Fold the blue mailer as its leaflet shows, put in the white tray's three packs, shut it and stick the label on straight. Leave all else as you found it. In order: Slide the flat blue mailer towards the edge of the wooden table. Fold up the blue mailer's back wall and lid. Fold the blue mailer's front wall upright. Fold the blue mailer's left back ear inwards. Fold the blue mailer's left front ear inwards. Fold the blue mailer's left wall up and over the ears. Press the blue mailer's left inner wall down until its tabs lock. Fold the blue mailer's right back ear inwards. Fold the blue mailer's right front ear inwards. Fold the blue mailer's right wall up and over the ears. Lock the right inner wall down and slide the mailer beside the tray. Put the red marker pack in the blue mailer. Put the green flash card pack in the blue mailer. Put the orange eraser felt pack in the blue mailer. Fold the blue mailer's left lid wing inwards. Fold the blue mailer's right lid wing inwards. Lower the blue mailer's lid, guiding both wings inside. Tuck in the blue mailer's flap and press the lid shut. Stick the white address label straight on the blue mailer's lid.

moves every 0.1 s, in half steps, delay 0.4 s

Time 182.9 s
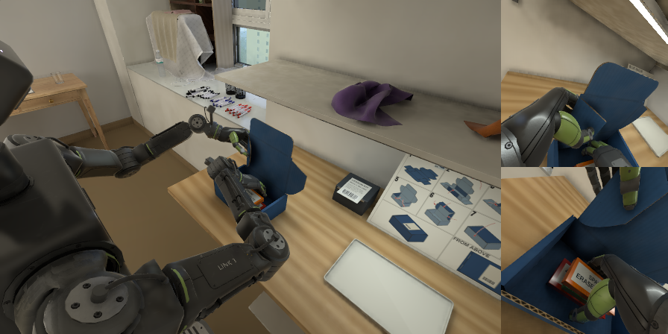C538 R497658404506600494575499566084t514497624i521597625m504595625r488596622l472597606e507613319 L500622428560547436427500432027t514474623i521434625m504432625r488436621l473434609e388624411

Lt502491498i500506499m500503500l500502500
Rt501501500 Lt501491498i500507499m500504500r500502499l500503500
Lt501490497i500507498m500504499l500503500
Lt501490497i500507498m500504499l500503500
L503498497t501490497i500507498m500504499l500503500
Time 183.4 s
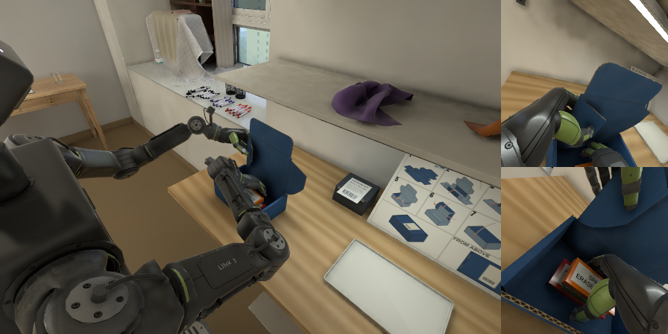C538 R497658404506600494575499566084t514497624i521597625m504596625r488596622l472597606e507613319 L500622428563547438429501429020t515471623i521436625m504436625r487437622l472436609e387625411

Lt500491498i500507498
Lt500491498i499507498m500503499
Lt500490497i499507498m500504499l501502500
Lt501488496i499509497m500505499
Lt501487495i500510497
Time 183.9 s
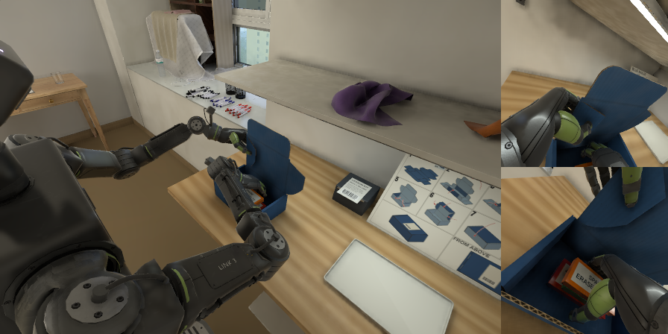C538 R497658404506600494575499566084t514497624i521597625m504596625r488596622l472597606e507613319 L501622428563547438429501429006t516463622i521442624m504441624r487439621l472441609e387625411

L500498497501504501500t500493498i500505499m500502499l500501500
L496498499506512500500t500499500i500499500m500499500l500499500
L492498500507516499500t500502500i500497500m500497500r500498500l500498500
L489500503507518499500t500504500i500495500m500495500r500495500l500495500
L485500507507516499500t500512501i500489500m500492500r500490500l500489500
L476498513508512500500t500527501i500475500m501477500r500480501l499478500
L466498523510506501500t500542498i499467499m500466500r500472501l500472499
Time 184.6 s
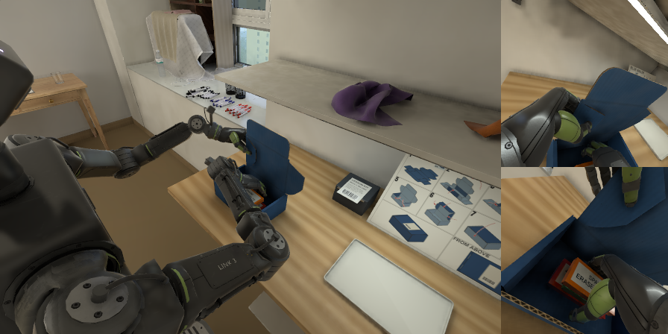C538 R497658404506600494575499566084t514497624i521597625m504596625r488596622l472597606e507613319 L500622428560548436426502432005t515463623i521443625m504442624r487439621l472442610e388624411

L462498530509500503500t500536497i500473499m500473500r500479501l498475497
L454500533513496504500t500515499i500487500r500486500l501485496
L445502530521496507500t502498501l501493497
R500502492 L439504516535502510500t501494502i501501501
R501478493t501500500i500500501m500501500r500501500l500501500 L439506491551514508500t499496501
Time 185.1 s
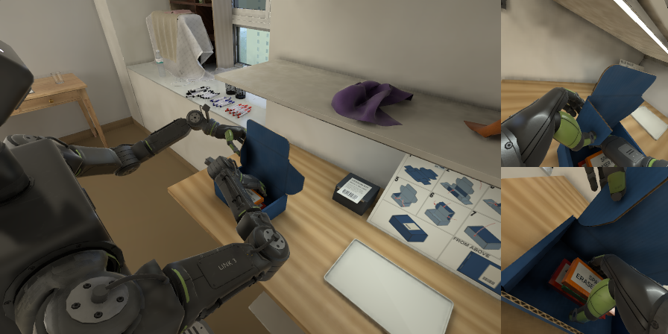C538 R497658404506600494575499566084t514497624i521597625m504596625r488596622l472597606e507613319 L494622431552552432419507442059t515491625i521416625m504418625r487418622l471419610e387622413

R503442494t501500500 L442508471562524508500
R500404497e514456514 L443508461565526508500t499499500
R508398480504504501500t500512500i500489499m500488500r500488500l500490503 L443508458565526508500
R524414453513512504500t500512500i500490499 L442510457564526509500
R542444426520520505500t500505500i500491499m500495500l500494502 L461512442555516515500
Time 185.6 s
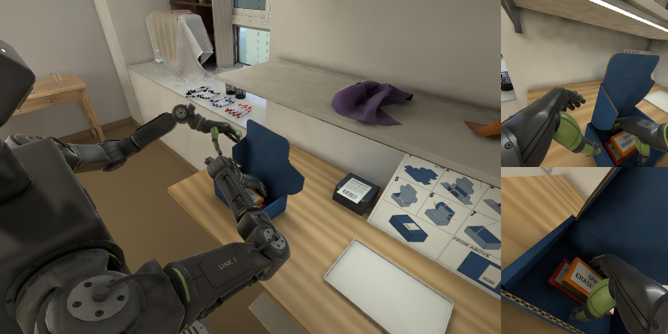C538 R497657403506600493575500566084t514498624i521597625m504596625r488596622l472597606e507613319 L479625438547572449417517448085t516504624i521404626m504404625r487404622l472405607e373620415

R557472402526524508500t501500500i501500500m500500501l499500499 L497516418541498524500
R566490391530528510500t500505500i500497500m500498500e551532377 L530514404523478528500
R567496389533530510500t500503500i500498500e543526368 L556508401506462528500
R574496399534532511500t500507500i500494500m500498500e529520365 L577506416496454527500
R586494416537536511500t500499500i500499500m500499500e516514370 L596506437496452524500
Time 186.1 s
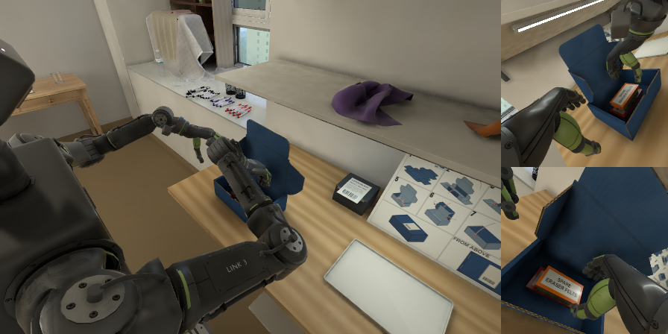C538 R502635395504600502580496559064t515507624i521587625m504586625r488586622l473584611e516607312 L464629428531594491406529482084t515502624i521404626m504404625r487404622l472405607e357615414

R600492447540538511500t500499500i500501500 L604510460502454521500
R610492479541540512500 L607516479504460518500
R615492501544540512500 L589532492504470513500
R613492510543540511500 L549558498501484507500
R596492511538536510500e493512496 L517578503500494503500
